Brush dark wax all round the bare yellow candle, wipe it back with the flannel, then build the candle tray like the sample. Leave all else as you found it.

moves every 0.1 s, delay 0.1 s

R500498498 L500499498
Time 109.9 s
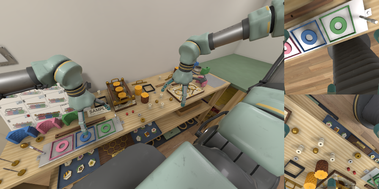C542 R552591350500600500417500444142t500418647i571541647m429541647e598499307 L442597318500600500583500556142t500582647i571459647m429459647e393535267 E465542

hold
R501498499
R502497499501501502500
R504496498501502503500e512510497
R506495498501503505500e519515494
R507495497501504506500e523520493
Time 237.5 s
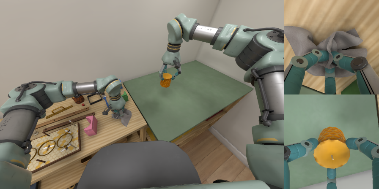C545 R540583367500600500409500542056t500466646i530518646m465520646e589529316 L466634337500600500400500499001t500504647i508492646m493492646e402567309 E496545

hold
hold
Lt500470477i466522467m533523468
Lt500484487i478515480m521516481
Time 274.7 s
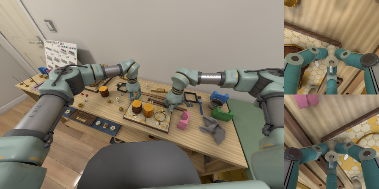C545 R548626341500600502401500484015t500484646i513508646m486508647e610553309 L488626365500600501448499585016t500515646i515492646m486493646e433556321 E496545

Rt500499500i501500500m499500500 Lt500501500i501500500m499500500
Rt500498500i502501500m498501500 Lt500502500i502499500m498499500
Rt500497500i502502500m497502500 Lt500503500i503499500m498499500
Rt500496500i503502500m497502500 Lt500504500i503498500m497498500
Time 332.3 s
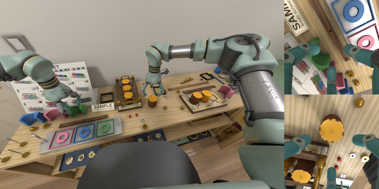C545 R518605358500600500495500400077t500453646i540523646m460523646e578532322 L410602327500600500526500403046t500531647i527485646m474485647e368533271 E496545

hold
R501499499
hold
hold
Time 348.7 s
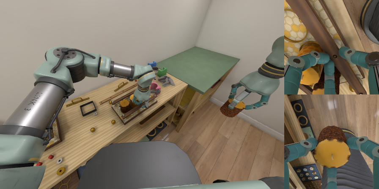C545 R606583315500600500494500400056t500465646i531519646m468520646e642541257 L500621346490599511561515422015t500522646i506490643m492490643e441540321 E496545

Lt500503500i503499500m497499500
Lt500504500i504498500m496498500
Lt500507500i514494502m490496502
Lt500504500i516495503m488496503
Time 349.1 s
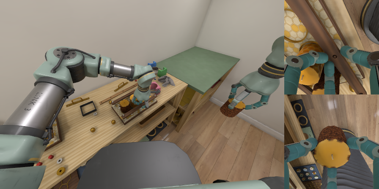C545 R606583315500600500493500400056t500465646i531519646m468520646e642541257 L500621346490599511561515422025t500527647i511488644m487488643e441540321 E496545

Li513497503m489497503
Li508499502m492499502
Li504500501
hold
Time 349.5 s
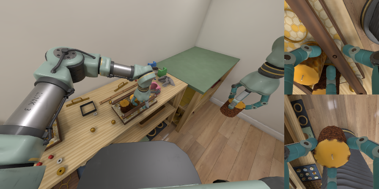C545 R606583315500600500494500400056t500465646i531519646m468520646e642541257 L500621346490599511561515422041t500530647i524485646m476486646e441540321 E496545

Lm498499500
L499495499i501500500
L499490499
L499482499
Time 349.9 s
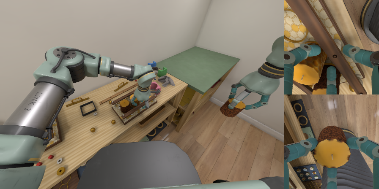C545 R606583315500600500494500400056t500465646i531519646m468520646e642541257 L500620346490599511561515422044t500530647i525485647m474485646e441539320 E496545

L499474498
L499472498
L499475498
L499482499
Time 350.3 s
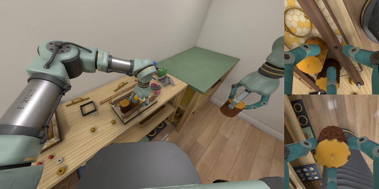C545 R606583315500600500494500400056t500465646i531519646m468520646e642541257 L500612346490599511561515422044t500530647i526485647m474485646e441534319 E496545

L499489499
hold
hold
hold
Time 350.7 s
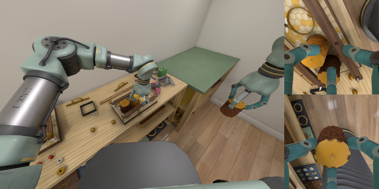C545 R606583315500600500493500400056t500465646i531519646m468520646e642541257 L500610346490599511561515422044t500530647i526485647m474485646e441532319 E496545

hold
R497489499 L492498500501495499500t500495500i496503500m506504500
R493483501500501500500 L484497501501489498500m508505500
R479485509500503500500 L471495503502480497500t500495500i496503500m504502500
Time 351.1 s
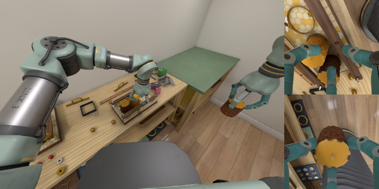C545 R605581315500600500493500400056t500465646i531519646m468520646e641540258 L498610347490599511565515425036t500526647i523487647m478487646e439532319 E496545

R461493519500505500500 L460494504502473496500t500495500i496502500m504502500
R445503528500508500500 L449492507502464495500t500498500i498501500m501500500
R433509534500509500500 L441491508502458494500t500497499i495503498m505503498
R428512536501510500500 L436490509502454494500t500498500i497501500m501501500
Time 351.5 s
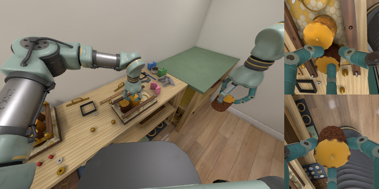C545 R591581324501600499486499401056t500465646i531519646m468520646e635532271 L483608349492599510588512454028t500522646i519489646m482489646e425532317 E496545

R426513537501511500500m523490492 L434490508502453495500t500496498i495503498m504503498
R425513537501511501500e452489564 L434489508502453495500t500492497i490506496m509506496
R425513537501511501500 L435489508502452495500t500499500i498501500m502501500
R425513537501511501500 L435489509502452495500t500496499i495503498m505503498
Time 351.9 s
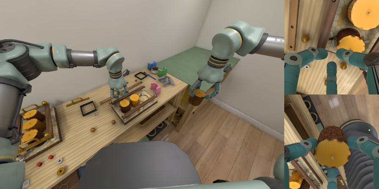C545 R570585335501600499475500403056t500465646i531519646m468520646e625529287 L465605352493599508600507500014t500516644i512493644m488493643e412533312 E496545

R425513538501511501500 L434490509501452495500t500505502i506497503m494496503
R426513538500511501500 L434490509501452496500
R426512538501511501500 L434490508501452496500
R426512537501511500500 L434489509501453496500
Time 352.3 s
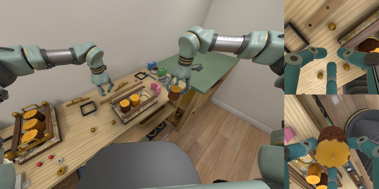C545 R546590348500600499463499407056t500465646i531519646m468520646e606528306 L443602356495600506585501553023t500520646i516491646m484490646e397534304 E496545

R427512537501511500500 L435489508500453496500i501499500
R427513537501511500500 L435489509500453497500
R429514536501510501500 L435490508500452497500
R438519531501509501500 L435490509500452498500
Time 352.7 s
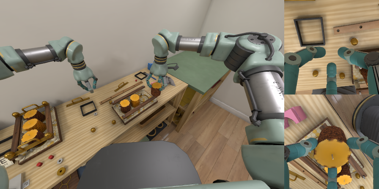C545 R522595362501600499452500413056t500465646i531519646m468520646e582531319 L422599359497600504545498589025t500521646i518490646m482490646e388536297 E496545

R451523525501507501500 L436490508499452498500
R470525515 L437489508499453498500
R487523507 L439489508499453498500
R497515502501501500500 L444490507499457499500
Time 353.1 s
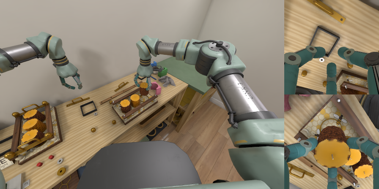C545 R506603370500600500445500416056t500465646i531519646m468520646e562537325 L401596363499600501491499600025t500521646i518490646m482490646e384536293 E496545

L452492506499463499500
L467501504500475500500
L482508502500486500500
L493509500
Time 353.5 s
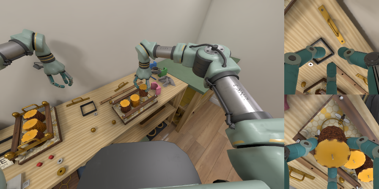C545 R506606370500600500445500417056t500465646i531519646m468520646e561540326 L385595366501600500453500588025t500521646i518490646m482490646e384537294 E496545

L499505499
hold
R502498498
hold
